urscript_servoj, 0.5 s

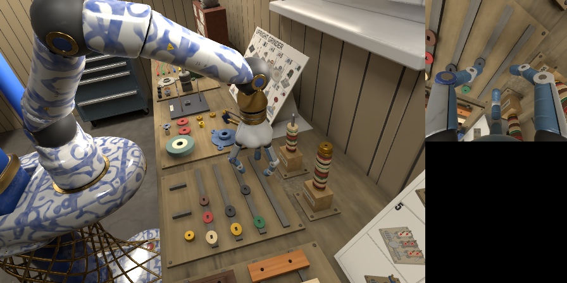R joints 43 42 39 93 -30 56 4, 540 -140 67, 0 0 -100, 100 3 0, 55, tips 0 -36 146, 31 18 146, -31 18 147. Torso joints 518. Base. Camera 393 -598 532, 8 79 -61, 97 -21 -14
servoj([0.7552, 0.7287, 0.6763, 1.6250, -0.5207, 0.9797, 0.0656])
rq_move(156)
set_thumb([0.000, -0.036, 0.146])
set_index([0.031, 0.018, 0.146])
set_middle([-0.031, 0.018, 0.147])
set_torso([0.518])
set_base([0.000, 0.000, 0.0000])

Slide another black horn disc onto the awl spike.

servoj([0.8032, 0.7284, 0.6338, 1.7464, -0.5456, 0.8608, 0.0717])
rq_move(155)
set_middle([-0.032, 0.018, 0.146])
set_base([0.000, 0.000, -0.0001])
